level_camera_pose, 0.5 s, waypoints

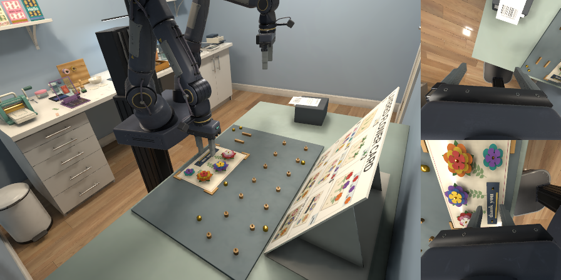R -74 479 692, 0 100 0, -85 0 53, 38. L 211 294 1045, 0 100 0, -36 0 -93, 110. Base. Camera 522, -7 53 84, 99 13 0
R481620423500600500415500553038 L553573511500600500464500407110 B500500500

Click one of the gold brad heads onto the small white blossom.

R487613409500600500400500495038
